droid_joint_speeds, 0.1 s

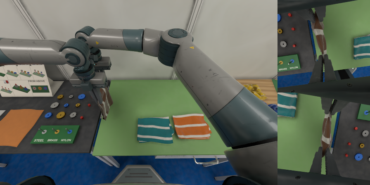R joints 97 -12 -92 69 -83 89 79, 576 208 1044, 1 0 -100, -1 100 0, 10. L joints 103 47 -98 132 98 -86 84, 453 206 1044, 1 0 -100, 1 -100 0, 5. Torso joints 742. Base. Head 0 48. Camera 135 3 1466, 67 0 -75, 0 -100 0

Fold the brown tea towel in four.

[0.00, -0.01, 0.00, 0.00, 0.00, 0.00, 0.00, 0.95, 0.00, 0.01, 0.00, 0.01, 0.00, 0.00, 0.00, 1.00, 0.000, 0.000, 0.000, 0.00, 0.00, 0.00]
